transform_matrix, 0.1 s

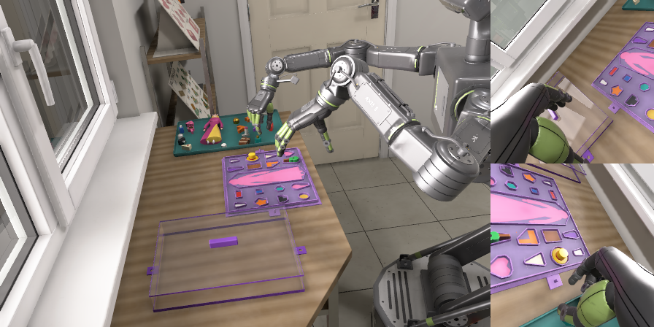R 651 -159 79, -1 1 -100, 52 86 0, 18, tips 15 23 124, 15 70 126, 6 43 74, -10 40 66, -21 40 60. L 454 289 241, 0 0 -100, -100 0 0, 96, tips 15 12 123, 21 -106 124, 4 -106 125, -13 -107 122, -28 -104 102. Base. Camera 343 1257 762, 23 -84 -49, -97 -21 -11
right matrix: -0.856 0.517 -0.006 0.651 0.517 0.856 0.006 -0.159 0.008 0.002 -1.000 0.079; gripper: 0.018; thumb: 0.015 0.023 0.124; index: 0.015 0.070 0.126; middle: 0.006 0.043 0.074; ring: -0.010 0.040 0.066; little: -0.021 0.040 0.060
left matrix: -0.001 -1.000 -0.003 0.454 -1.000 0.001 0.000 0.289 0.000 0.003 -1.000 0.241; gripper: 0.096; thumb: 0.015 0.012 0.123; index: 0.021 -0.106 0.124; middle: 0.004 -0.106 0.125; ring: -0.013 -0.107 0.122; little: -0.028 -0.104 0.102
base: 0.000 0.000 0.000

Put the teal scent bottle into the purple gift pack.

right matrix: -0.748 0.664 -0.002 0.678 0.664 0.748 -0.002 -0.185 0.000 -0.002 -1.000 0.076; middle: 0.006 0.044 0.074; little: -0.022 0.040 0.059
left matrix: -0.001 -1.000 -0.002 0.454 -1.000 0.001 0.000 0.289 0.000 0.002 -1.000 0.241
